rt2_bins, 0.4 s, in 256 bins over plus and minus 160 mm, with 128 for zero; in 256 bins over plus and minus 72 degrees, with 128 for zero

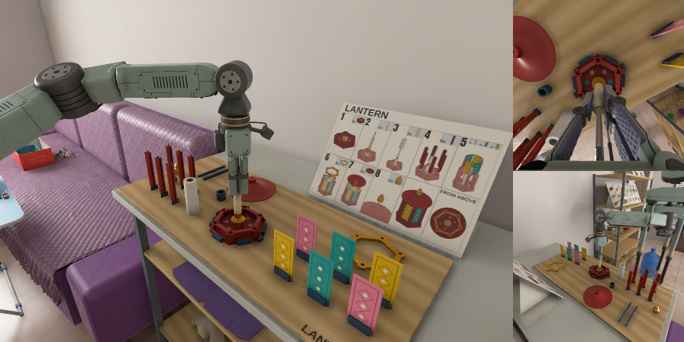R 683 -405 134, 0 0 -100, -79 -61 0, 16. Base. Camera 116 -719 480, 82 38 -43, 42 -91 0

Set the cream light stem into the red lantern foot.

0 128 128 126 128 128 67 255 128 128 128
